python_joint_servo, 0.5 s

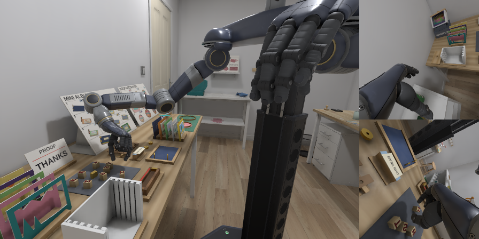R joints 36 53 -44 46 72 -112 -154, 508 -251 60, 23 36 -91, -84 54 0, 18, tips 15 24 125, 15 69 125, 6 43 74, -10 40 66, -21 39 60. L joints 74 90 -52 124 83 -97 46, 395 262 359, 0 0 -100, -100 0 0, 96, tips 15 12 123, 21 -106 124, 4 -106 125, -13 -107 122, -28 -104 102. Torso joints 634. Base. Camera 666 400 384, -53 -81 -26, -84 55 2
right.servo_j([0.620, 0.924, -0.765, 0.794, 1.254, -1.951, -2.690])
right.gripper.move(0.018)
right.move_thumb(0.015, 0.024, 0.125)
right.move_index(0.015, 0.069, 0.125)
right.move_middle(0.006, 0.043, 0.074)
right.move_ring(-0.010, 0.040, 0.066)
right.move_little(-0.021, 0.039, 0.060)
left.servo_j([1.292, 1.562, -0.911, 2.156, 1.445, -1.693, 0.796])
left.gripper.move(0.096)
left.move_thumb(0.015, 0.012, 0.123)
left.move_index(0.021, -0.106, 0.124)
left.move_middle(0.004, -0.106, 0.125)
left.move_ring(-0.013, -0.107, 0.122)
left.move_little(-0.028, -0.104, 0.102)
torso.move(0.634)
base.move(0.000, 0.000, 0.000)

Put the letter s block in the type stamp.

right.servo_j([0.710, 0.816, -0.749, 1.031, 1.219, -1.788, -2.108])
right.move_thumb(0.014, 0.024, 0.124)
right.move_middle(0.006, 0.043, 0.075)
right.move_ring(-0.010, 0.041, 0.066)
left.servo_j([1.291, 1.564, -0.910, 2.155, 1.446, -1.694, 0.796])
